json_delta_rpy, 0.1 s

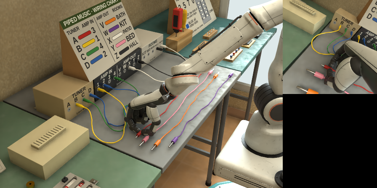R 455 238 -4, -3 18 -98, 100 0 -3, 0, tips 25 53 154, 26 79 156, 9 61 94, -14 58 84, -30 58 75. Base. Camera -89 1112 800, 45 -72 -52, -85 -53 0

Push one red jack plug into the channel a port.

{"arm": {"position": {"x": 0.9, "y": -0.4, "z": 8.4}, "rotation": {"roll": -0.1, "pitch": 0.0, "yaw": -1.0}, "index": {"index_x": 0.0, "index_y": -1.0, "index_z": 0.1}, "middle": {"middle_x": 0.0, "middle_y": 1.1, "middle_z": -0.6}, "little": {"little_x": -0.1, "little_y": 0.4, "little_z": -1.1}}}
